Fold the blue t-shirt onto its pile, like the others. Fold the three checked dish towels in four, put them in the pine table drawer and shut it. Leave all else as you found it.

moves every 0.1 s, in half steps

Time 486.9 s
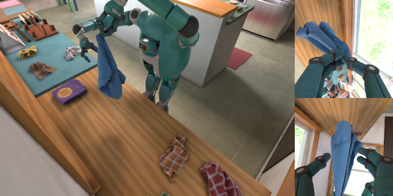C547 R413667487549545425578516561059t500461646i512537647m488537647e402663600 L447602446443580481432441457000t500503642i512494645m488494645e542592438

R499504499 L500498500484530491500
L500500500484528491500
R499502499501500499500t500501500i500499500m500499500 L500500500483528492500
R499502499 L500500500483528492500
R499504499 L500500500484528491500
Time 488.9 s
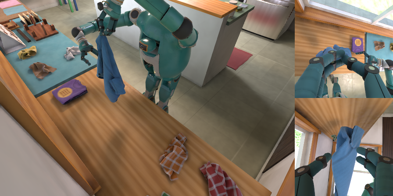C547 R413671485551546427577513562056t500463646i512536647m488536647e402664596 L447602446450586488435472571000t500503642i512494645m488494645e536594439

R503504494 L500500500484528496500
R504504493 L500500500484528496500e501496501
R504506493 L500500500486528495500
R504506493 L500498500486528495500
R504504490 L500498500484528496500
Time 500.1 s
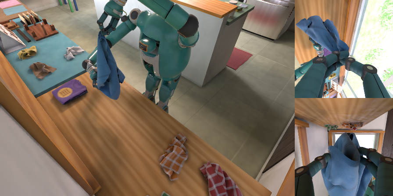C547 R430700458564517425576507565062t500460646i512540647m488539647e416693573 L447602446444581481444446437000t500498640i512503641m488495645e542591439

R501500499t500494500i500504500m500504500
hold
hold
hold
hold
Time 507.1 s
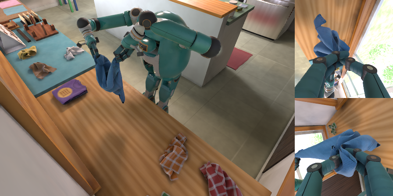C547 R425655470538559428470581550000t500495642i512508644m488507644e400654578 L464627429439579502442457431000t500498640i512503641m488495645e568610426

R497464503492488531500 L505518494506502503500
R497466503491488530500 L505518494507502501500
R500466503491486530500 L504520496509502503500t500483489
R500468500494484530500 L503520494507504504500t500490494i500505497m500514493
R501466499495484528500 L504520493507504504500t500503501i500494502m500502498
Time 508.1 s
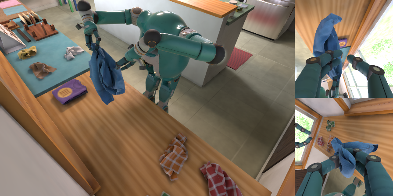C547 R425638470525568431421556527000t500495642i512508644m488507644e400638570 L465637427435574516441464428011t500516645i512489646m488485646e574618424

R503470497495482528500 L504518496510504504500t500502499
R503470497497482527500t500520488 L501520496510502504500t500503499i500492500m500495500
R504470496498482528500 L501522496509502503500m500496500
R506470497498484528500 L503520497509504503500t500505500i500494500m500495500
R506472497495484528500 L503520497510504504500m500496500
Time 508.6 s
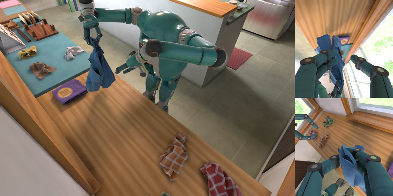C547 R426629469516572433405530510000t500495642i512509644m488507644e402631566 L466643426433570526440469427029t500524645i512477647m488478646e576621423

R504474496495482528500 L501522499510502504500t500505500i500495500m500494500
R503474497498482528500 L501524499510502504500i500496500
R503474497499482527500 L499526499510504504500t500504500i500495500m500495500
R503474497501480525500i500481491 L499528499513506504500t500504500i500496500m500496500
R503474497501480525500 L500528500514506505500t500504500i500496500m500497500
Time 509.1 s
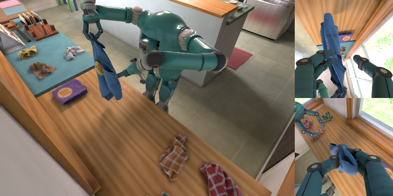C547 R427622468509575434400505492000t500495642i512509645m488507644e404624563 L466649426431564535438474426042t500530645i512471646m488471647e577626422

R504474498501480525500 L500530500514504505500t500504500i500496500m500496500
R504476498502480527500 L500530500511504505500
R503476497502480527500 L499532501511504505500t500504500i500496500m500496500
R503476497501480525500 L497534500513504504500e500518497
R503476497501480525500 L497534500513504504500t500504500i500496500m500496500
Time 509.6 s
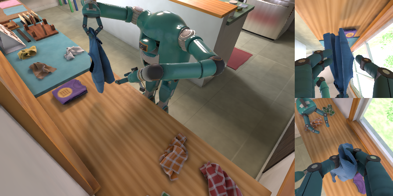C547 R427615467503577436406481473000t500495642i512509645m488507644e407618559 L466657426430556545436480426052t500536645i512466646m488466647e577632421

R503478497501480525500 L497534500513504507500
R504478498501480525500 L499536501513504507500t500503500i500496500m500496500
R504480498501480525500 L497538503513504504500
R503478497501480525500 L497538503513504504500t500504500i500496500m500496500
R503478497502480527500 L496540504513504504500t500503500
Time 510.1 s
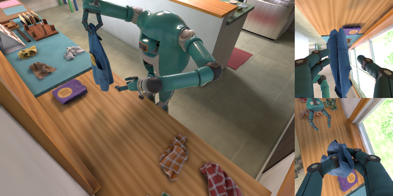C547 R428609467496578437419460456000t500495642i512509645m488507644e410612557 L465667427430546554434486426061t500540645i512461646m488461647e576640420

R503482497502480524500 L497536503511504505500
R501488499500488514500 L499522501507502504500
R500496500500496506500 L499508501
hold
hold
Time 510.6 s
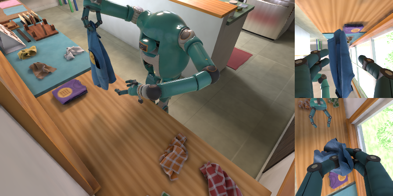C547 R428606466493578437429452448000t500495642i512509645m488507644e412610556 L465672428430541558433489427065t500541645i512459646m488460646e575645420

hold
hold
hold
hold
hold
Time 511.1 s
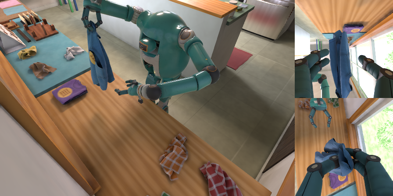C547 R428607466493578437429452448000t500495642i512509645m488507644e412610556 L465672428430541558433489426065t500541645i512459646m488460646e575645420

hold
hold
hold
hold
hold
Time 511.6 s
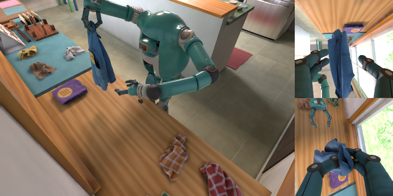C547 R428607466493578437429452448000t500495642i512509645m488507644e412610556 L465672428430541558433489426065t500541645i512459646m488460646e575645420

hold
hold
hold
hold
hold
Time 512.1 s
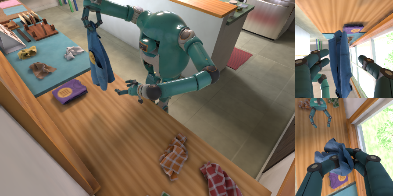C547 R428607466493578437429452448000t500495642i512509645m488507644e412610556 L465672428430541558433489426065t500541645i512459646m488460646e575645420

hold
hold
hold
hold
hold
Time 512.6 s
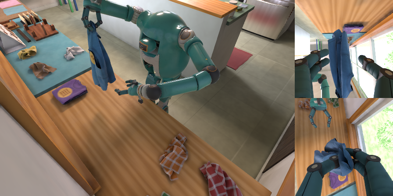C547 R428607466493578437429452448000t500495642i512509645m488507644e412610556 L465672428430541558433489426065t500541645i512459646m488460646e575645420

hold
hold
hold
hold
hold
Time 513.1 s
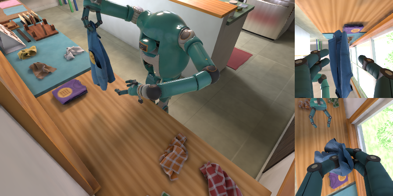C547 R428607466493578437429452448000t500495642i512509645m488507644e412610556 L465672428430541558433489426065t500541645i512459646m488460646e575645420

hold
hold
hold
hold
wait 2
R500500500500492506500 L496502502501502499500
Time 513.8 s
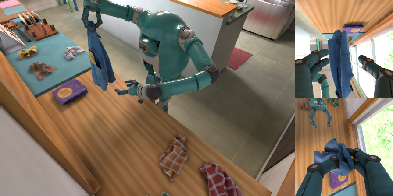C547 R428607466493578437429452448000t500495642i512509645m488507644e412610556 L465672428430541558433489426065t500541645i512459646m488460646e575645420

R500500500503482511500 L489502503504504496500i500501500m500501500
R499500499503478514500 L486502503504504496500
R499500499503478514500 L487502505504504496500t500499500
R500500500503478514500 L487502505504504496500
R501500501503478514500 L487504505504504496500i500501500
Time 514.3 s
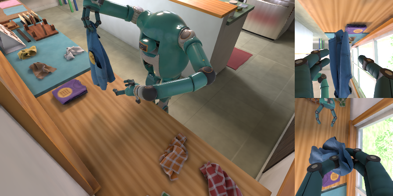C547 R428607466495579439446446435000t500495642i512509645m488507644e412610555 L462673429433542562430494429064t500541645i512460646m488460647e570646419

R500500500502480513500 L486504503504504496500
R500500500502480513500 L487502505503504494500
R500500500503478514500 L487502505503504494500
R500498500503478514500 L487502505504504496500
R500500500503480514500t500521488 L487502505504504496500t500496500i500503500m500503500
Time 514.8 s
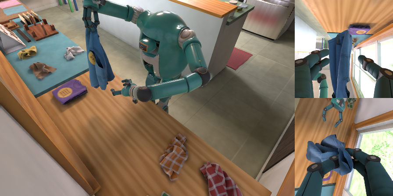C547 R428607466497580440468443425000t500495642i512509645m488507644e412610554 L458673430438542566427500431063t500541645i512461646m488460647e563647419

R500500500502480516500 L487502505504504496500t500499500i500501500m500501500
R500500500502478516500 L487504505504504496500t500495500i500504500m500504500
R499500499503478514500m500482491 L487504505504504496500t500501500i500499500m500501500
R499500499503480514500i500480490 L487502505504504496500t500501500i500499500m500499500
R500500500502482513500t500521487 L489502503504502496500m500499500
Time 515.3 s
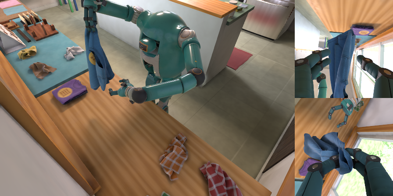C547 R428607466498581442491442419000t500495642i512509645m488507645e413609553 L455674431442542570425506434059t500538645i512462646m488463647e557648419

R500500500502488507500 L493502502
hold
hold
hold
hold
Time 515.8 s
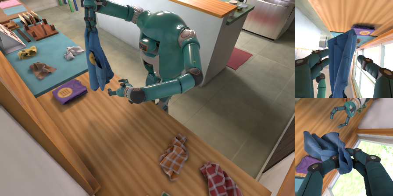C547 R428607466499582442497442418000t500495642i512509645m488507645e413609553 L454674431443542570425507435060t500539645i512462646m488462647e556648419

hold
hold
hold
hold
hold
hold
hold
hold
hold
hold
hold
hold
hold
hold
hold
hold
hold
hold
Rm500481490
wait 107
L482498508501502501500
L464496515503502500500
R499500501 L457496520503502500500
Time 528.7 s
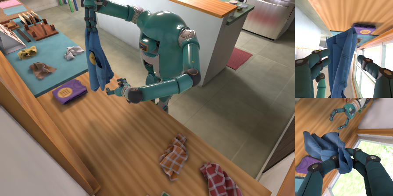C547 R428607466499582442497442418000t500495642i512509645m488507645e413609553 L450674433443541571424508435060t500539645i512462646m488462647e552649419

L460498520504502501500
L464500521506502500500
L465498522504502501500
L468498525504502501500
L471500525
